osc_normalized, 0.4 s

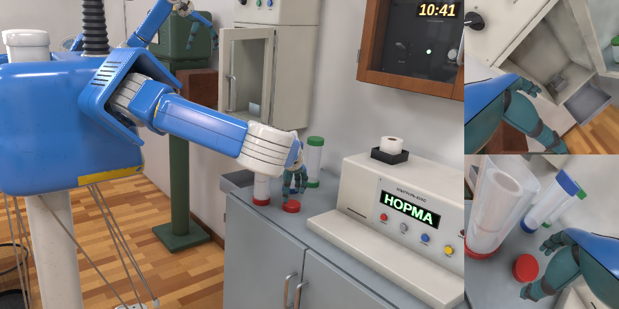R 569 -225 857, 0 0 -100, 90 44 0, 78, tips 16 0 124, 22 93 125, 4 93 125. L 519 323 1260, 0 0 -100, -100 0 0, 96, tips 15 12 123, 21 -106 124, 4 -106 125. Base. Camera -177 -1089 1399, 48 80 -35, 86 -50 3

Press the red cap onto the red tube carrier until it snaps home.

[0.021, 0.047, -0.199, 0.000, 0.000, 0.000, -0.62, 0.000, 0.000, 0.000, 0.000, 0.000, 0.000, 0.000, 0.000, 0.000, 0.000, 0.000, 0.000, 0.000, 0.000, 0.000, -1.00, 0.000, 0.000, 0.000, 0.000, 0.000, 0.000, 0.000, 0.000, 0.000, 0.000, 0.000, 0.000]
